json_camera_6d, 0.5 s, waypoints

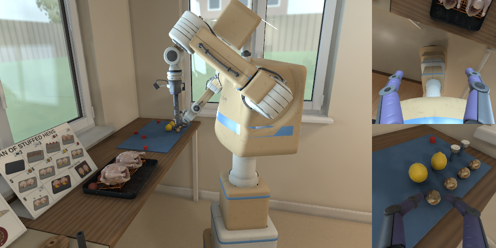R -57 34 1847, -39 42 82, 85 -19 49, 42, tips 0 -30 146, 0 29 147. L -37 -34 1004, 3 95 32, -6 -31 95, 126, tips 0 75 146, 0 -74 147. Base. Camera 659, -3 -95 -32
{"right": {"position": [-0.057, 0.034, 1.847], "rotation": [-0.361, -0.890, 0.279, 0.848, -0.189, 0.495], "gripper": 0.042, "thumb": [0.000, -0.030, 0.146], "index": [0.000, 0.029, 0.147]}, "left": {"position": [-0.037, -0.034, 1.004], "rotation": [-0.998, 0.045, -0.045, -0.057, -0.315, 0.948], "gripper": 0.126, "thumb": [0.000, 0.075, 0.146], "index": [0.000, -0.074, 0.147]}, "base": [0.000, 0.000, 0.000]}

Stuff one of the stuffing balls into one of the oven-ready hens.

{"right": {"position": [-0.057, 0.043, 1.849], "rotation": [-0.359, -0.891, 0.278, 0.849, -0.189, 0.493], "gripper": 0.029, "thumb": [0.000, -0.021, 0.146], "index": [0.000, 0.020, 0.147]}, "left": {"position": [-0.037, -0.034, 1.004], "rotation": [-0.998, 0.045, -0.045, -0.056, -0.315, 0.948], "gripper": 0.126, "thumb": [0.000, 0.075, 0.146], "index": [0.000, -0.074, 0.147]}, "base": [0.000, 0.000, 0.002]}
